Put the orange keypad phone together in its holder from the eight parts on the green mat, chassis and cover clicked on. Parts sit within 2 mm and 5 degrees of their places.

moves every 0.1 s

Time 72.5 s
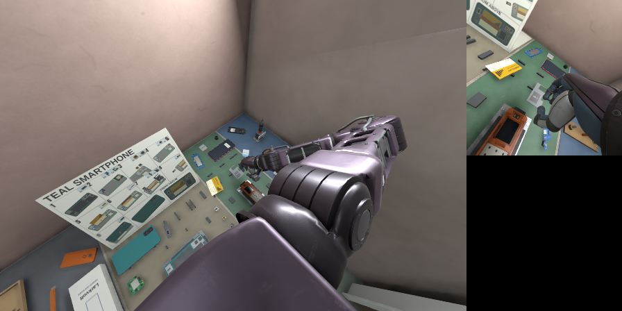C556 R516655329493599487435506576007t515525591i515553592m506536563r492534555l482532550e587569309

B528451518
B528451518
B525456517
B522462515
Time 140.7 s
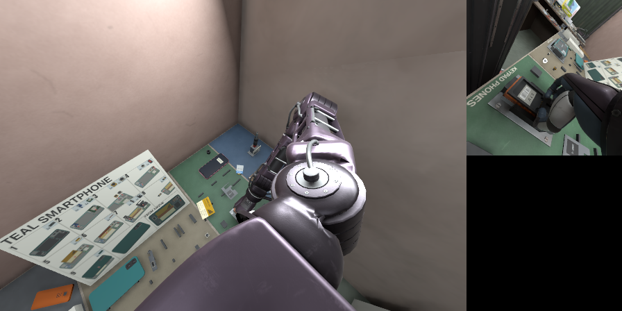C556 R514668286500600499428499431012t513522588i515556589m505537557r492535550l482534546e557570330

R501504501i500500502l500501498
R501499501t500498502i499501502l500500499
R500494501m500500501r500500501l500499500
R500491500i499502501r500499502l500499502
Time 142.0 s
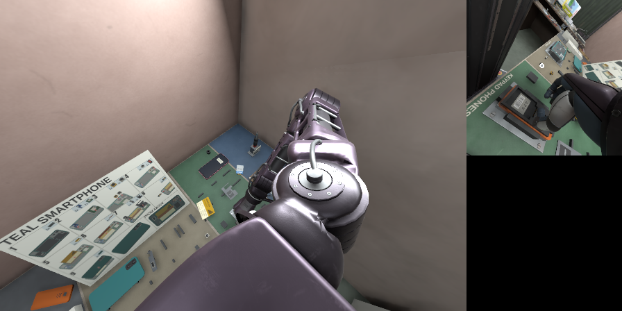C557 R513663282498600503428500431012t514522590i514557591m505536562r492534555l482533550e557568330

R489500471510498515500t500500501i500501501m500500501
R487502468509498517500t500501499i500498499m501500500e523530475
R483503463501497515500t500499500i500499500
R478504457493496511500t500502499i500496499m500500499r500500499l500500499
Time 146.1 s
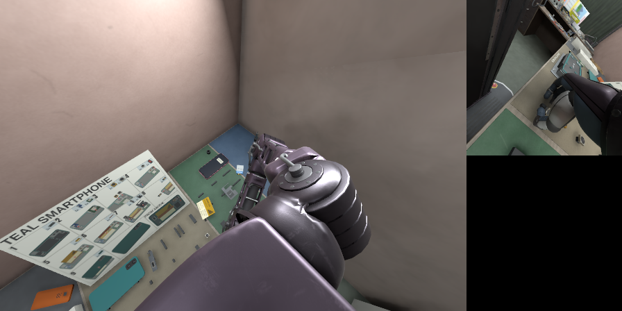C556 R492675248500600500433500425011t514523591i514556592m505536562r492534556l482533551e530599320

R497500502
R498499500
R499498499
R500494499
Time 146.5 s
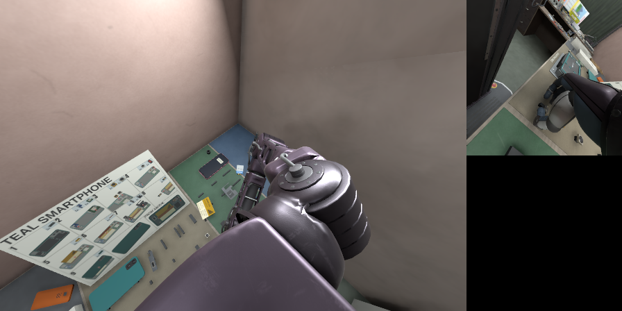C556 R492675249500600500433500425011t514523591i514556592m505536562r492534556l482533551e530599320

R500491501
R499488504500503499500
R498488507500505499500
R498490509500506500500
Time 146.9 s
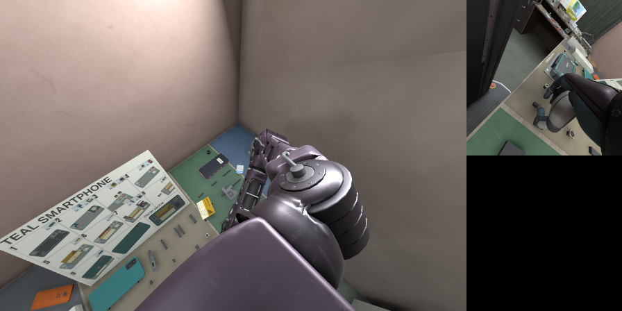C556 R492670251501600500430500428011t514523591i514556592m505536562r492534556l482533551e531597322

R499493509500505500500
R499496506
R499499502500501500500
hold
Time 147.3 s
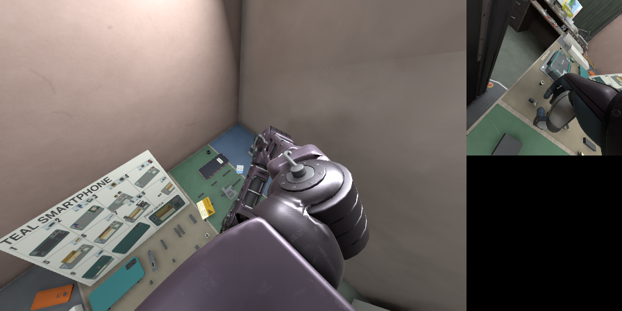C557 R492669253500600500428500431011t514523591i514556592m505536562r492534556l482533551e534595323

hold
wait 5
R499505497500496500500
R498509495500492500500
R497512495500493500500
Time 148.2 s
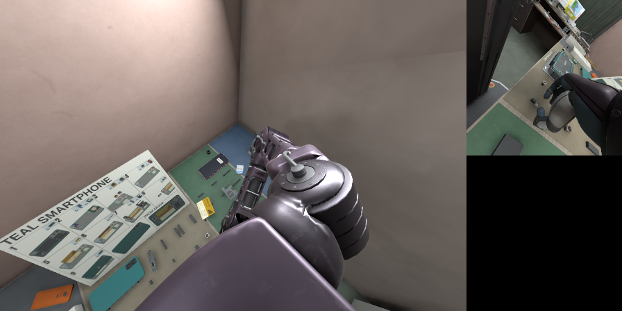C556 R491671252500600500431500427011t514523591i514556592m505536562r492534556l482533551e531595323

R498511497
R500509499
R500507500
R500505499
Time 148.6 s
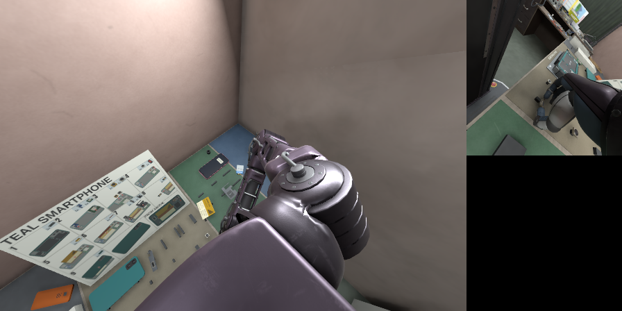C556 R491675252500600500433500426011t514523591i514556592m505536562r492534556l482533551e530597322

R499504499e497501500
hold
hold
Rt500500499
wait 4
Rt500504500i500495500
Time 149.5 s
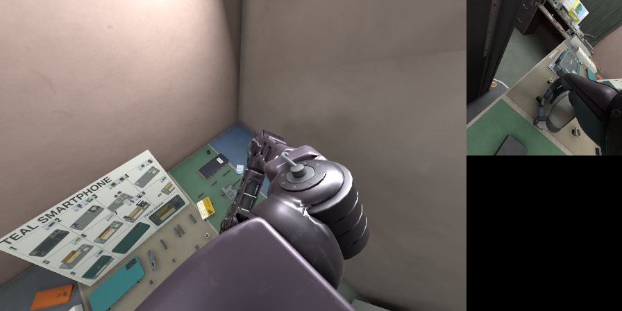C556 R491675252500600500433500426011t514523590i515556592m505536562r492534556l482533551e529597322

hold
Ri501495500
Rt500503500i501495500
Rt500498500i500499499
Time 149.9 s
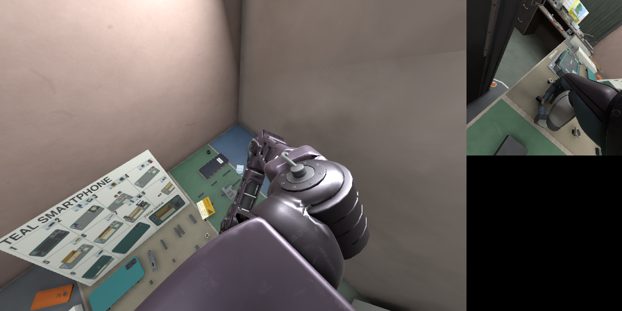C556 R491675252500600500433500426005t514526590i515551592m505536562r492534556l482533551e529597322

Rt500500499i500498498m500500499r500500498l500500498
Rm500500497
Rt500502499i500498499r500500497l500500498
Ri500498500m500500497l500500498
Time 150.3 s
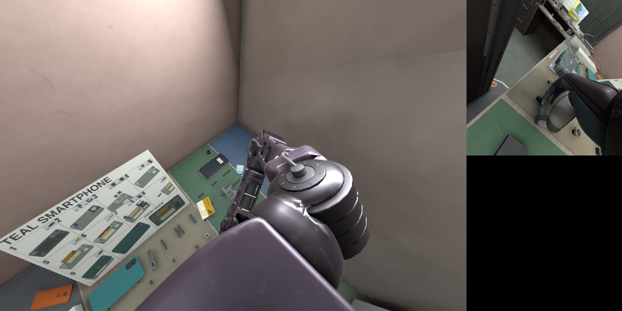C557 R491675252500600500433500426005t514526590i515551591m505536560r492534554l482533549e529597322

Rm500500498r500500498l500500498
Rm500500498r500501498
Rt500502500
R499500500500499500500
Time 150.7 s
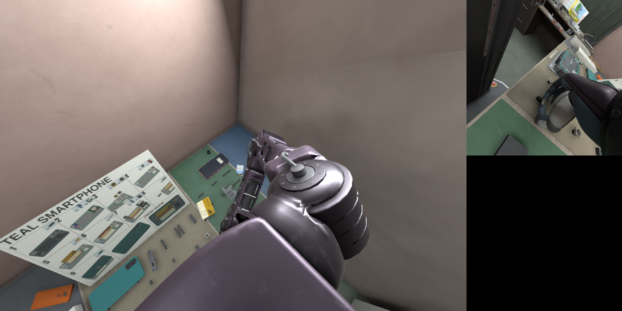C556 R491675252500600500433500426005t514526590i515550591m505536558r492535551l482533547e529597322

R498499500
R497499501
R497500502
R497501502
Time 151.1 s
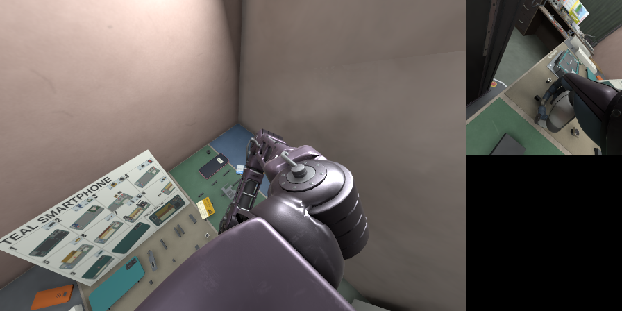C556 R490675252500600500434500425005t514526590i515550591m505536558r492535551l482533547e528596322

R497501502
R497500501
hold
Rt501503499i500497500
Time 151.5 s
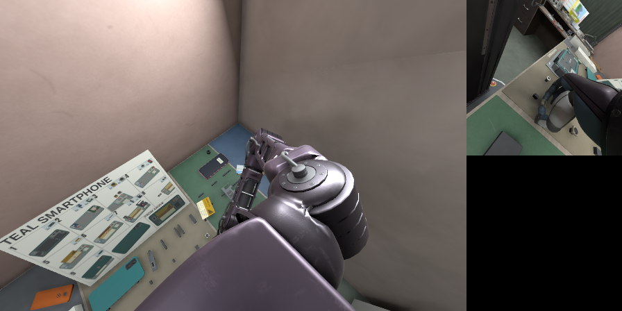C556 R490675253500600500434500425005t514526590i515550591m505536558r492535551l482533547e527596323

hold
hold
Rt500501499i500499499
Rt499500500i500500499
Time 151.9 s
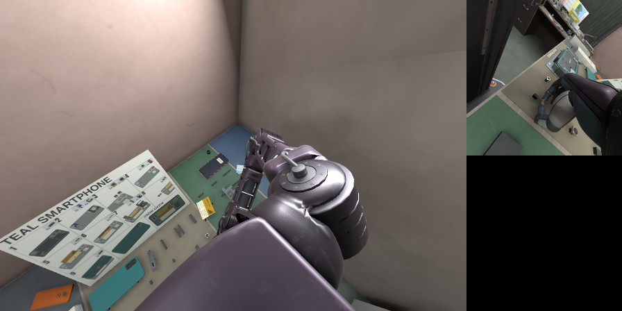C556 R489675253500600500434500425005t515526590i515550592m505536558r492535551l482533547e527596323

Rt500498500i500503499
Rt499496500i499505500
Rt500495500
Rt500498500i500504500m500500501r500500501l500500501
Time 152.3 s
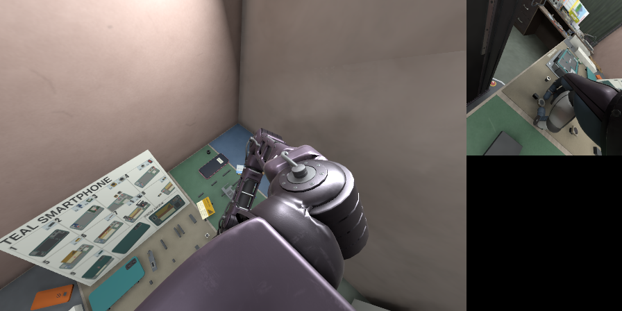C556 R490675253500600500434500425010t514522590i515554592m505536558r492535551l482533547e528596323

Rm500500502r500500502
Ri500502500
Rm500500503r500500502l500500501
Rl500500501
Rm500500502l500500501
Rr500500501l500500501
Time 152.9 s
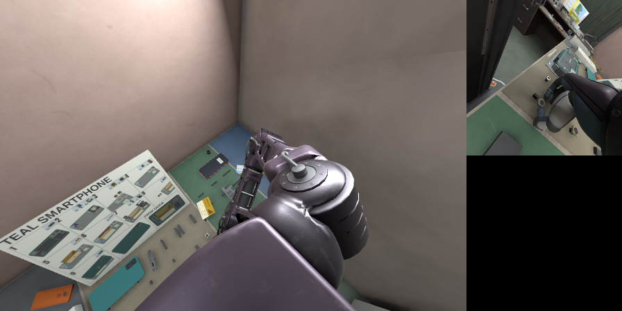C556 R490675253500600500434500425012t514522590i515557592m505536562r492534555l482533549e528596323

Rm500500501
Rr500499501l501500501
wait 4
R501502498
R502503498
R502502498
